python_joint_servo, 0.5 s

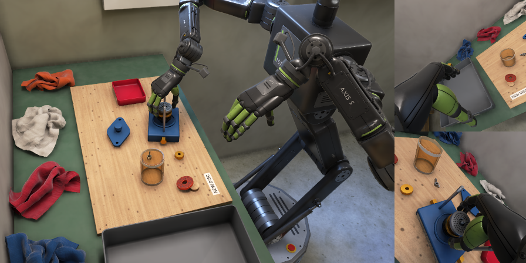R joints 94 46 -110 119 46 -56 72, 472 -118 103, 2 1 -100, 95 32 2, 62, tips 15 8 124, 24 85 125, 7 85 126, -10 40 66, -21 39 60. L joints 95 70 -52 121 85 -102 47, 401 303 371, 0 0 -100, -100 0 0, 96, tips 15 12 123, 21 -106 124, 4 -106 125, -13 -107 122, -28 -104 102. Torso joints 463. Base. Camera 778 849 926, -31 -67 -67, -94 34 9
right.servo_j([1.640, 0.796, -1.917, 2.080, 0.807, -0.977, 1.259])
right.gripper.move(0.062)
right.move_thumb(0.015, 0.008, 0.124)
right.move_index(0.024, 0.085, 0.125)
right.move_middle(0.007, 0.085, 0.126)
right.move_ring(-0.010, 0.040, 0.066)
right.move_little(-0.021, 0.039, 0.060)
left.servo_j([1.657, 1.226, -0.903, 2.114, 1.483, -1.778, 0.816])
left.gripper.move(0.096)
left.move_thumb(0.015, 0.012, 0.123)
left.move_index(0.021, -0.106, 0.124)
left.move_middle(0.004, -0.106, 0.125)
left.move_ring(-0.013, -0.107, 0.122)
left.move_little(-0.028, -0.104, 0.102)
torso.move(0.463)
base.move(0.000, 0.000, 0.000)

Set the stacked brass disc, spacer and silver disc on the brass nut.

right.servo_j([1.619, 0.793, -1.920, 2.073, 0.781, -0.970, 1.267])
right.move_thumb(0.015, 0.009, 0.124)
right.move_index(0.024, 0.086, 0.125)
